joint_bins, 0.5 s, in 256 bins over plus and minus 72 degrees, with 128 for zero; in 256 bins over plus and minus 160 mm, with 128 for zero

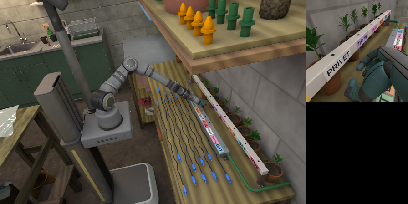R joints -51 66 -48 90 127 -17 6, 654 43 55, 77 11 -63, 14 -99 0, 11, tips 14 23 90, 14 56 91, 5 37 62. Torso joints 574. Base. Camera 271 -851 814, 5 80 -60, 98 -16 -13

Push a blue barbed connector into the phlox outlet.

133 132 131 121 129 126 127 35 128 128 128 128 128 128 128 128 128 128 128 128 128
